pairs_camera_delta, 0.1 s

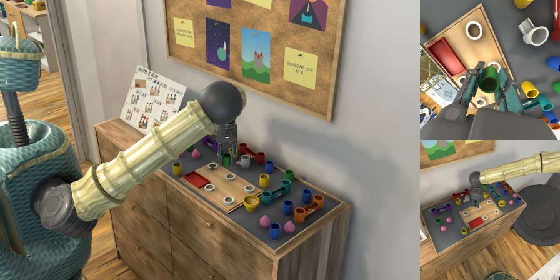R 68 77 1719, 2 87 50, 100 1 -6, 32. Base. Camera 1026, -3 -87 -49

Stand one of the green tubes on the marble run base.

position x=+13 y=+9 z=-2 rotation rx=-0.1 ry=+0.2 rz=-0.3 grip=-32 | base forward=+0 left=+0 turn_left=+0.0
